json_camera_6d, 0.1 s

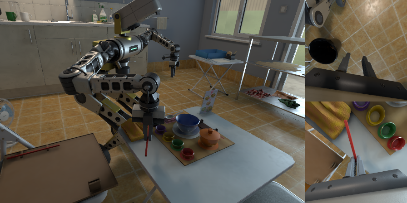R -18 131 679, -4 91 42, 100 5 -2, 5. L 162 -213 1483, -4 91 41, 36 -37 86, 36. Base. Camera 1012, 4 -91 -41
{"right": {"position": [-0.018, 0.131, 0.679], "rotation": [0.042, -0.414, 0.909, 0.998, 0.055, -0.021], "gripper": 0.005}, "left": {"position": [0.162, -0.213, 1.483], "rotation": [-0.934, -0.183, 0.308, 0.356, -0.374, 0.856], "gripper": 0.036}, "base": [0.000, 0.000, 0.000]}

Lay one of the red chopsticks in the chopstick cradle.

{"right": {"position": [0.040, 0.118, 0.700], "rotation": [-0.078, -0.419, 0.904, 0.996, 0.005, 0.088], "gripper": 0.000}, "left": {"position": [0.162, -0.213, 1.483], "rotation": [-0.934, -0.183, 0.308, 0.356, -0.374, 0.857], "gripper": 0.036}, "base": [0.000, 0.000, 0.000]}
